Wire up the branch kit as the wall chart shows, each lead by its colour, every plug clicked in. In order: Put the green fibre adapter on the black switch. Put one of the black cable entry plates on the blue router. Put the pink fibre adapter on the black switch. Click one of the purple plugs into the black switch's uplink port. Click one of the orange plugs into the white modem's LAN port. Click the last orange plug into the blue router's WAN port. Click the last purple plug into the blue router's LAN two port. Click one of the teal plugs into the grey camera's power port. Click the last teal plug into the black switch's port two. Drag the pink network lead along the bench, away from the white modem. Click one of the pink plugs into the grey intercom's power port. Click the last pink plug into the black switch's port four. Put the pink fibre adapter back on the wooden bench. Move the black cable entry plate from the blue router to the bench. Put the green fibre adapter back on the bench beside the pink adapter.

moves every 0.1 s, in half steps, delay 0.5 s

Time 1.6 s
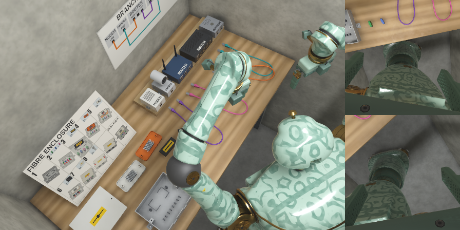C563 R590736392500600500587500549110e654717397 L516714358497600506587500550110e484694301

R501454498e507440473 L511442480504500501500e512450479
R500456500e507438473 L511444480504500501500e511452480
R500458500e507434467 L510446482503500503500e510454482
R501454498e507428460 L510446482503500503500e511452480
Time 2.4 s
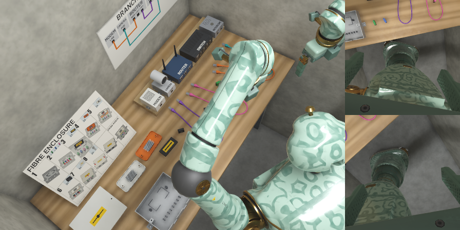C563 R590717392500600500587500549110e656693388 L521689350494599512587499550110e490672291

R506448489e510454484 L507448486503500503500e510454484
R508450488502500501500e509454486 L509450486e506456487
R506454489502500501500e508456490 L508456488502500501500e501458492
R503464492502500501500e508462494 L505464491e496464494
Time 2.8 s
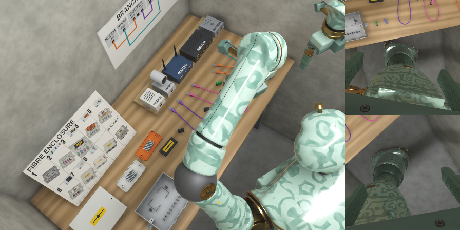C563 R590706391499600502587500549110e658678380 L523677346492599515587499550110e492661286

R501474496502500501500e506474496 L502474494502500501500e498474495
R501484498e503486497 L501484496e501486496
hold
hold
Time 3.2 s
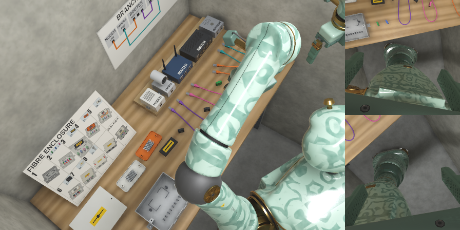C563 R592695388498600503587500549110e660667377 L525666343491598517587500550110e494651283

R501498498500500500497 L498500499
R500506500 L491514497
R499516502502500501497e506514515 L480532495
R499522504e506520521 L465554497
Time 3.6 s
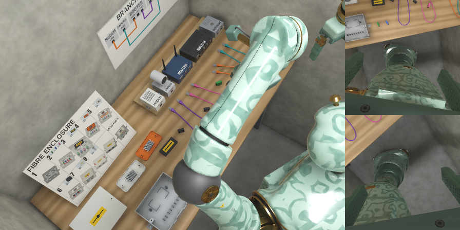C563 R592690388497600504587500549110e661661376 L525662342490598518587500550110e493645282

R498526506502500501494e504520518 L454572497502500501500
R496534505 L451580496
R496540505501500503494 L449584493
R497544508 L448584493
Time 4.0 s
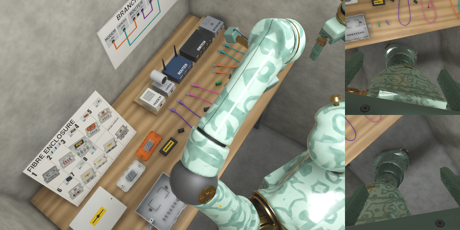C563 R592692388497600504587500549104e661661377 L524664341490598518587500550110e492646282

R499548508502500501494 L448584493501500503500
R499548508504500501500 L449584495
R497550508504500501494 L449586495
R497550509 L449586495
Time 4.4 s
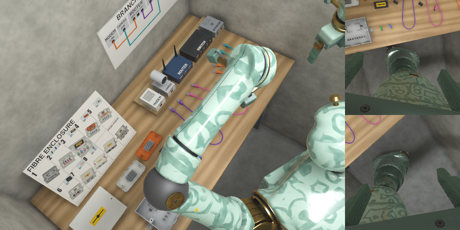C563 R592699389497600505587500549092e662666381 L514680341490598519587499550110e478654281

R497550509502498501493 L447584495502500501500
R497550509503498503500 L447584495
R497550508503500503494 L449586493
R499550508 L449586493501500503500
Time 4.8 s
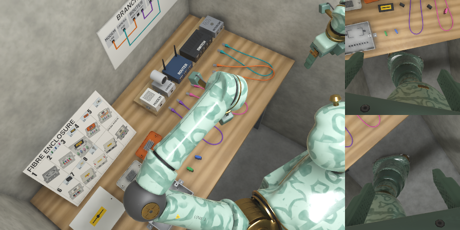C563 R591709391496600507587500549080e664671384 L503700340489598519587500550110e465666277

R499550510502500501493 L449584495
R497550509502500501500 L447584495
R497550509504500501494 L447586495
R497550508 L447586495
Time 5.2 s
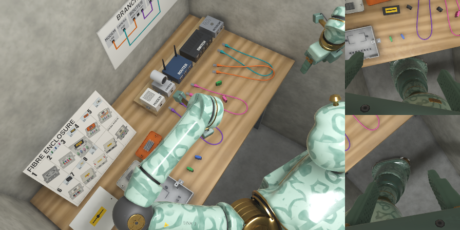C563 R590721394494599509587500550067e665677388 L491719338489597520587499549110e455679272

R497550508501500503494 L449586495501500503500e493540466
R497550509503500503500 L449584495e495542471
R499550510504500501494 L449584495e495544471
R499548508502500501500 L447586495502500501500e499536472
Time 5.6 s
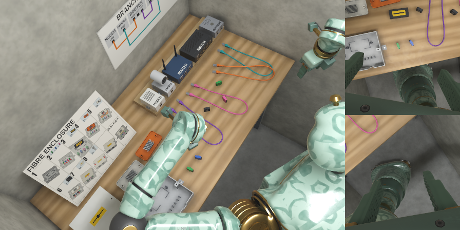C563 R590732396494599510587500549054e665682391 L480738337489597520587500549110e450691265

R497546508502500501494 L447586495
R497546508e497512508 L447584495501500503500
R497544508503500503497 L447584495
R498536506 L448582497
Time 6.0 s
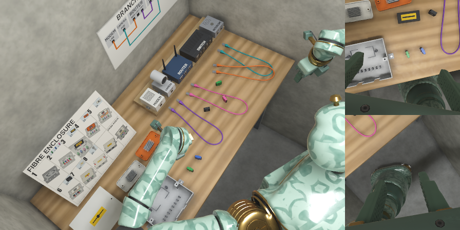C563 R589744398493599512587500550042e665687393 L469758336488597521587500549110e448702258

R498528506502500501497 L453578497502500501500
R499522504 L463560498
R499520502 L473542497
R501512503 L485520499
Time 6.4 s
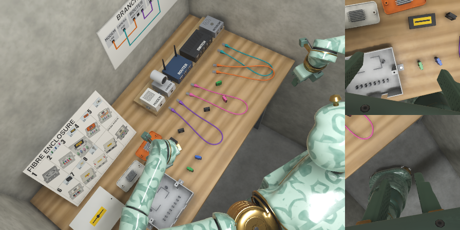C563 R588754400492599514587500549033e664691395 L458777335488597521587500549110e448709254

hold
hold
hold
hold
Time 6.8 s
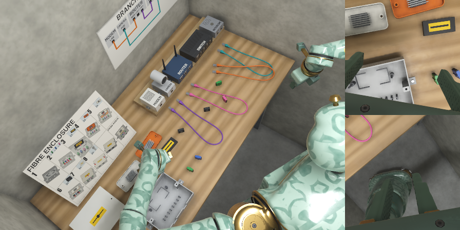C563 R588761401492599515587500549030e664694396 L448793334488597522587500549110e448714254

hold
L502498501
hold
hold
L500498500
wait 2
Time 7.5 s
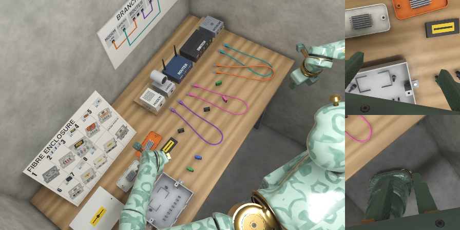C563 R588762402492599515587500549030e664694397 L447794334488597522587500549110e448714254

B502499504
B507499512
B512498521
B516497528
B520496535
B524495540
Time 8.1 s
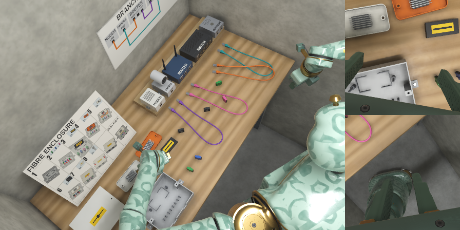C563 R588762402492599515587500549030e664694397 L447794334488597522587500549110e448714254

B527495545
B528495548
B529495550
B528495549
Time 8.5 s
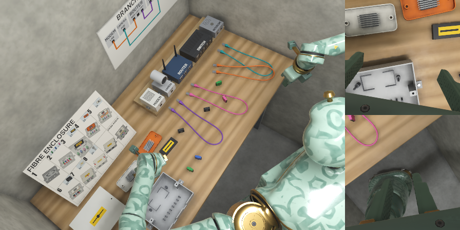C563 R580762406491599515584500554030e656694406 L443794331486597522584500554110e448714251

B528495548
B526495545
B523495540
B520496535
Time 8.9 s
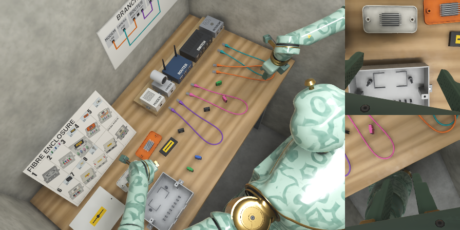C563 R561762416489599513576500565030e636694425 L435794323484597520576500564110e451714244

R503498497 B516497528
B512498520
B507499512
hold
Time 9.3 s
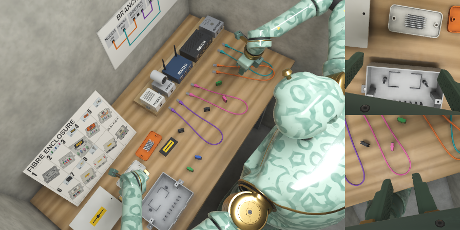C563 R538762423487599511566500575030e611694443 L428794312481597517566500575110e455714237

hold
hold
R500500497
R496502493496502502500
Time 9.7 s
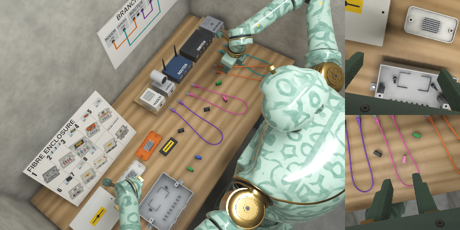C563 R524762425486599510559500581030e595694452 L424794306480597515560500580110e457714233

R491506483489504503500
R487508473483506503500
R482510464478508506500
R475512454470512508500e494518506
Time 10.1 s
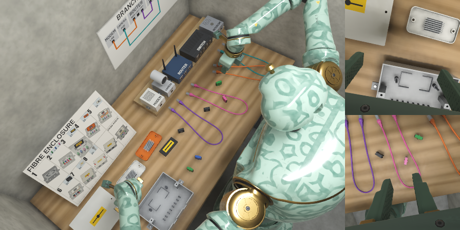C563 R523762425486599510558500581030e594694453 L424794305479597515559500581110e457714233

R470512444463516509500e490522504
R464508433456520508500e486528506
R457502426449524510500e487538507
R451494423441530510500e489542506
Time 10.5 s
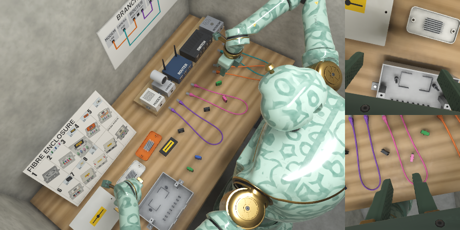C563 R521763422485599503560507579030e593696453 L424794305479597515559500581110e457714233

R446484423434538509500e494546506
R439472428427544505500e494552506
R431462439421550502500e490560502
R421456458415558499500e494562500
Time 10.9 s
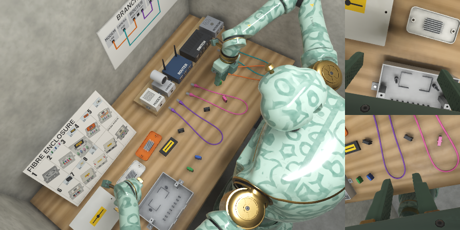C563 R515765410478596480568529567030e590701454 L424794305479597515559500581110e457714233

R415450482411564495500
R413452511406570491500
R412458543401574488500
R417468573395578483500
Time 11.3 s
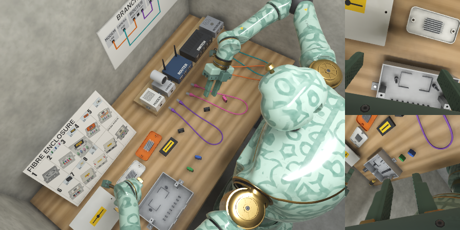C563 R503762394463576446579556526030e587710455 L424794305479597515559500581110e457714233

R427484594389580477500
R444498605382580476500
R464512604376576476500e514568480
R482522597371570476500e511562477
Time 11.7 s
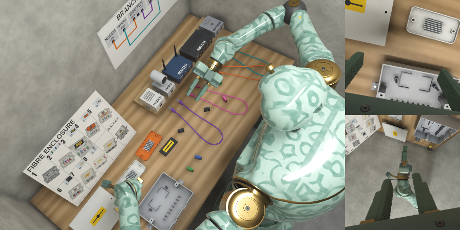C563 R485753389436537433576545453030e586723455 L424794305479597515559500581110e457714233

R499530582374562482500e508556477
R513540568378558486500e508552477
R523546555381556489500e506548476
R531552543389554491500e506544476
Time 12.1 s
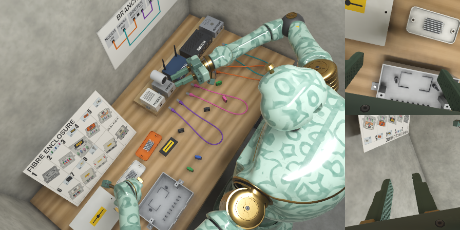C563 R469749408407505464534473410030e588738452 L424794305480597515559500581110e457714233

R539558532394554493500e508542474
R546560522401554494500e509540476
R551562513409552494500e511538474
R557562507418552493500e511536474
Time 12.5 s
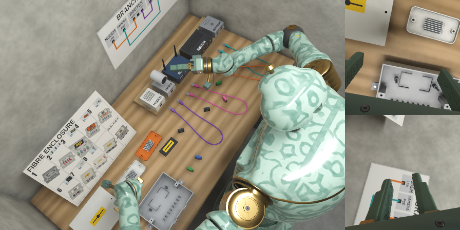C563 R468755426401507507491406467030e590750448 L424794305480597515559500581110e457715233

R559558499425552492500e512532476
R561556494432550493500e512530476
R561550491440548493500e514526477
R558544489447544491500e511524477
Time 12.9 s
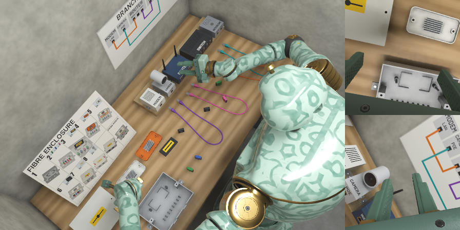C563 R476768433410529532489413549030e592759443 L424794305479597515559500581110e457714233

R555538486455540493500e511522477
R552534486462538494500e511520480
R546528489469534492500
R541520489473528494500
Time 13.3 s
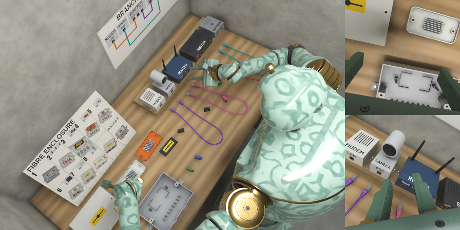C563 R488781434426555539513454588030e596766437 L424794305479597515559500581110e457714233

R535516489479524493500
R528514491484520493500
R520510494489514497500
R513506495491508497500
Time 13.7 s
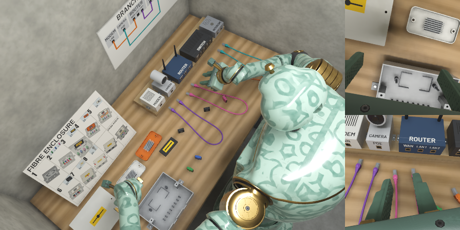C563 R500790431441572537539485591030e599771433 L424794305480597515559500581110e457714233

R507502498496506499500
R503500500
hold
hold
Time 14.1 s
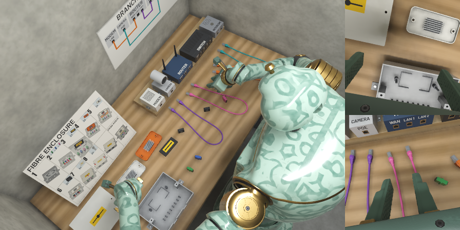C563 R508794429451580535555497584030e600773430 L424794305479597515559500581110e457714233

hold
E504511
E511531
E517550
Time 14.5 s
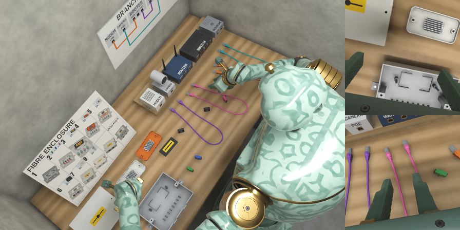C563 R510795428453582534559500581030e601774429 L424794305479597515559500581110e457714233

E518553
E513538
hold
hold
hold
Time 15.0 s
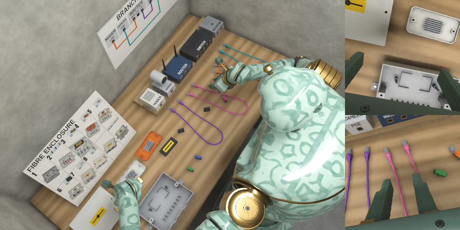C563 R510795428453582534559500581030e601774429 L424794305479597515559500581110e457714233

hold
hold
hold
R503502503499492499500
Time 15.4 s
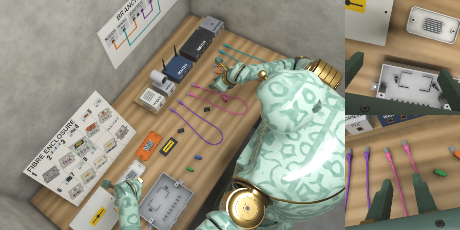C563 R510795428453582534559500581030e601774429 L424794305479597515559500581110e457714233

R504506507499486496500
R506510513497478494500
R508512517496472493503
R509514519495468491500
R507512520495466491500
R509514522496466490500
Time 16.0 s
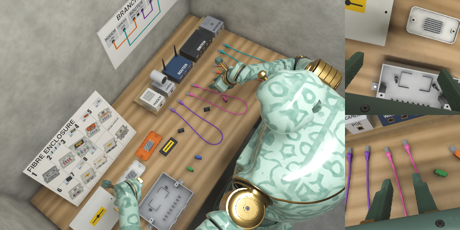C563 R510795428453582532557500582030e602773430 L424794305480597515559500581110e457714233

R511514522498466491500
R511514522498466491500
R511512522499466490500
R511512522499466490500
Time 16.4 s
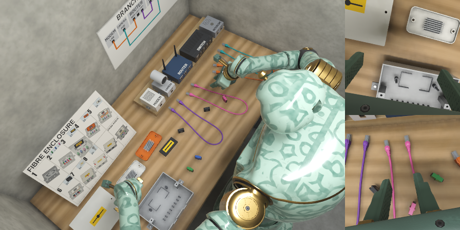C563 R511797432452585521540500592033e607767435 L424794305479597515559500581110e457714233

R511514522499466490503
R511514522501466489500
R511516522502466490500
R513526526502470490500
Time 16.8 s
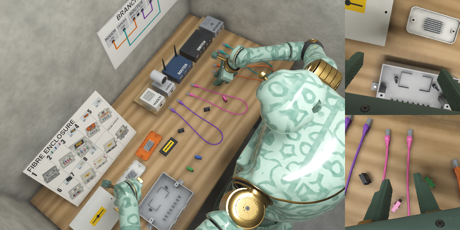C563 R513801437455589507515500599033e610760439 L424794305479597515559500581110e457714233

R513536526502474493500
R509540522502484496500
R506538516
R505522509
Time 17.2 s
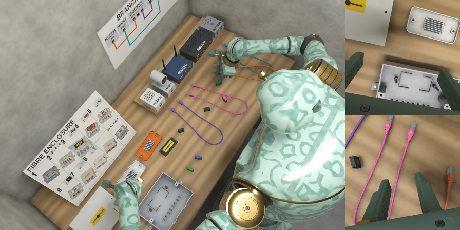C563 R516803442461592496489500599036e609757442 L424794305479597515559500581110e457714233

R503506503
hold
hold
hold
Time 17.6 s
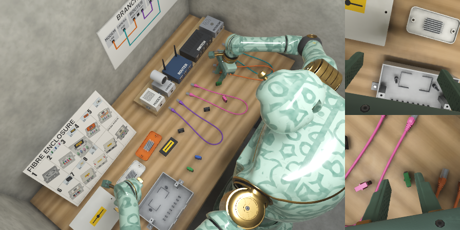C563 R518811447467594490471500596036e608758442 L424794305479597515559500581110e457714233

hold
hold
R499498499
hold
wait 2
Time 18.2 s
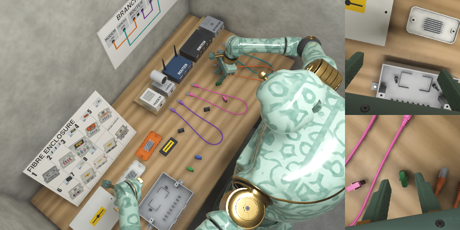C563 R518814448468594490471500596036e608759441 L424794305479597515559500581110e457714233

R499516499500496500500
R497534497500490500500
R499542496500490500500e492524483
R501542499
R500536500501498501500
R500530500
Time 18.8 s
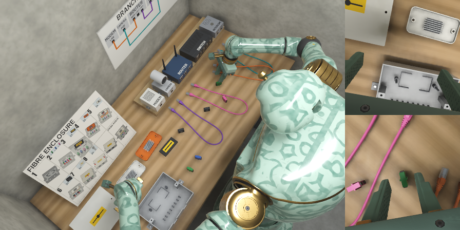C563 R518813448468594490471500596036e607759441 L424794305479597515559500581110e457714233

R500518500500500500500
hold
hold
R500498500500500500474
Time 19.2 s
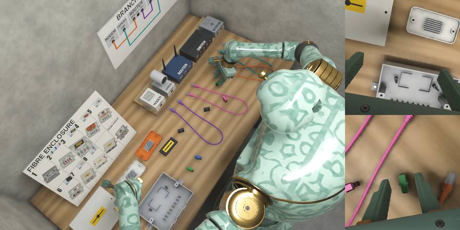C563 R518822448468594488465500594036e606763438 L424794305479597515559500581110e457714233

R500498500
hold
R501498499500500500496
hold
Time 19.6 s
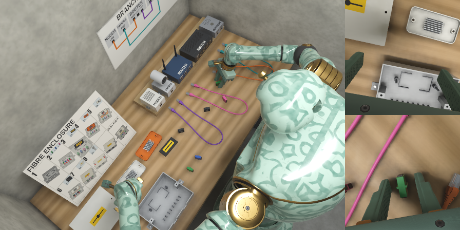C563 R518826448468594488465500594036e605765437 L424794305480597515559500581110e457714233

R500500500500500500496
R500500500500500500504
hold
hold
R500478500
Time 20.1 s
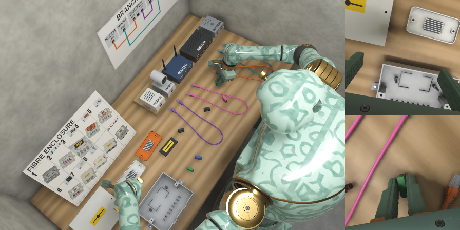C563 R518826448468594488465500594013e605765437 L424794305479597515559500581110e457714233

R499456501
R498438504
R497426503
R497420503
R497422505
R489428515500508500500
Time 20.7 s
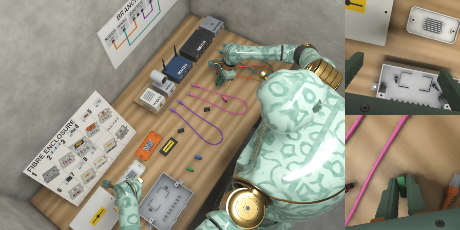C563 R517824448468594488465500594013e605764437 L424794305479597515559500581110e457714233

R477438528500518500500
R465464545500528500500
R459488556500536500500
R457498560501538501500
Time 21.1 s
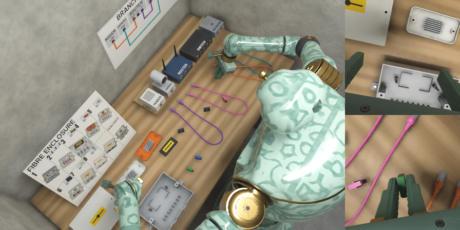C563 R517809449468594488465500594013e606757442 L424794305479597515559500581110e457714233

R457500560501538501500e449514497
R457500557501540501500
R457502557501540501500
R460500557503540500500
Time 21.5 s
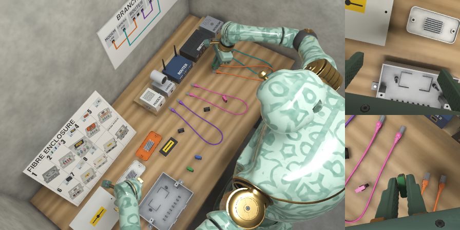C563 R512797455467594492477500597013e601753446 L424794305479597515559500581110e457714233

R463500555503540500500
R462500553501540501500
R462500553501540501500
R463504555503540500500
